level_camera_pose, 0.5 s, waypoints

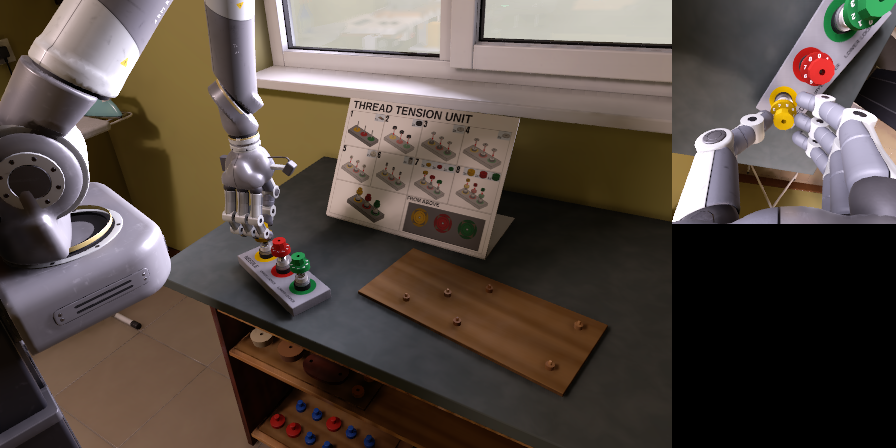R -210 540 927, 0 100 0, -39 0 -92, 27, tips 0 -26 176, 30 23 178, 0 24 178, -30 24 178. Camera 1406, -5 51 86, 100 9 0
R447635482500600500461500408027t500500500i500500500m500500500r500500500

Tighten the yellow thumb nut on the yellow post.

R448635482500600500484500401008t500510497i500494499m500495498r500495499
